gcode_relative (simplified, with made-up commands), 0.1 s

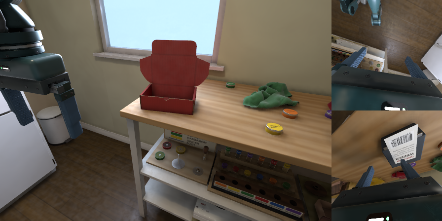R 641 -488 126, 43 -18 -88, 40 92 1, 75. L 280 307 193, 0 0 -100, 0 100 0, 110. Base. Head 19 30. Camera 114 28 359, 83 28 -49, 32 -95 0

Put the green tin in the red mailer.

M100 (base) 25.3 -0.8 2.9
